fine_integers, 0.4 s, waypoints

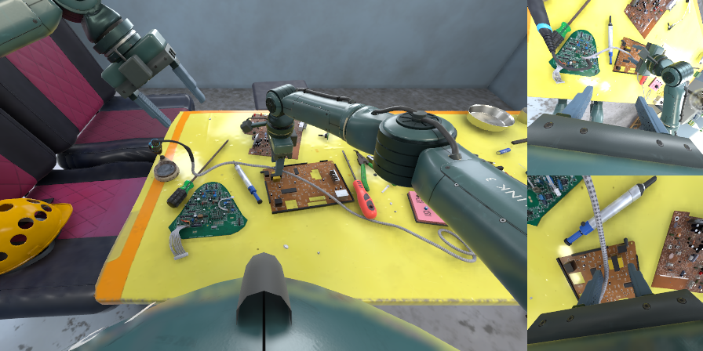R 598 -38 666, 0 2 -100, 99 17 0, 44. L 512 159 909, -1 -51 -86, 23 -84 49, 76. Base. Head 0 48. Camera 108 0 1162, 67 0 -74, 0 -100 0
59835,-3830,66646,-20193,-23915,-231,4432,51217,15904,90884,25974,3030,-938,7589,0,0,0,10,8362

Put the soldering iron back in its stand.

59872,-3820,66653,-20223,-23926,-256,4417,51227,15912,90802,25970,3025,-957,7589,-4,5,2,4,8361
